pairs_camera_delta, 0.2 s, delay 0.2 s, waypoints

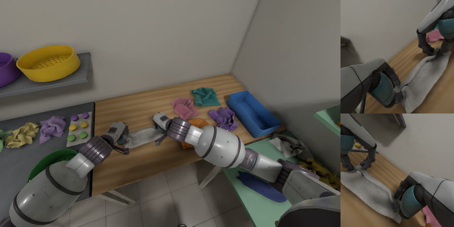R -60 86 765, -10 48 87, -48 -79 37, 15, tips 22 44 152, 30 80 153, 6 79 154. L -252 128 732, -2 45 90, 2 90 -44, 25, tips 21 -35 153, 30 -80 155, 6 -81 155. Base. Head -7 51. Camera 695, 0 -63 -78

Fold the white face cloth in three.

R: position x=+0 y=+2 z=+6 rotation rx=-8.8 ry=+5.0 rz=-1.6 grip=+3 thumb thumb_x=+0 thumb_y=-3 thumb_z=+1 index index_x=+0 index_y=+1 index_z=+1 middle middle_x=+0 middle_y=+0 middle_z=+1 | L: position x=+0 y=+2 z=+6 rotation rx=-10.4 ry=-0.3 rz=-1.6 grip=+1 thumb thumb_x=+0 thumb_y=+0 thumb_z=+0 index index_x=+0 index_y=+0 index_z=+0 middle middle_x=+0 middle_y=+0 middle_z=+0 | base forward=+0 left=+0 turn_left=+0.0
